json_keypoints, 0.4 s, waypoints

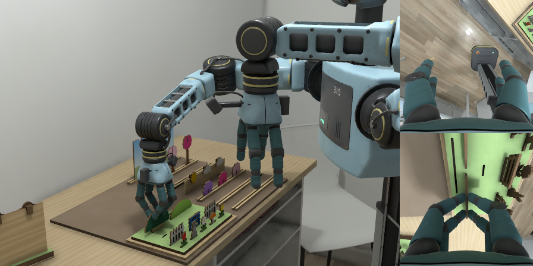R 530 -91 73, 0 6 -100, -79 61 4, 0, tips 18 -6 130, 19 7 131, -19 7 131, -19 -6 131. L 363 306 335, 0 0 -100, 0 -100 0, 112, tips 19 66 131, 19 -66 131, -19 -66 131, -19 66 131. Base. Camera 569 1188 676, -11 -95 -30, -99 12 -1
{"right": {"points": [529.8, -98.5, 193.3, 537.8, -97.1, 73.1, 522.0, -84.8, 73.9], "thumb": [18.4, -5.7, 130.3], "index": [18.6, 7.5, 130.6], "middle": [-18.6, 7.5, 130.9], "ring": [-18.6, -5.7, 130.5]}, "left": {"points": [363.2, 305.9, 454.8, 363.0, 239.9, 334.9, 363.0, 371.6, 334.7], "thumb": [18.6, 66.1, 131.0], "index": [18.6, -66.1, 131.0], "middle": [-18.6, -66.1, 131.0], "ring": [-18.6, 66.1, 131.0]}, "base": [0.0, 0.0, 0.000]}

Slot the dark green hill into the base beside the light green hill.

{"right": {"points": [533.7, -93.2, 185.0, 539.1, -95.1, 64.7, 523.4, -82.8, 65.5], "thumb": [18.4, 18.4, 116.0], "index": [18.6, -29.3, 100.8], "middle": [-18.6, -29.9, 101.2], "ring": [-18.6, 30.2, 101.3]}, "left": {"points": [363.3, 306.1, 454.7, 363.2, 240.1, 334.8, 363.2, 371.8, 334.7]}, "base": [0.0, 0.1, 0.000]}
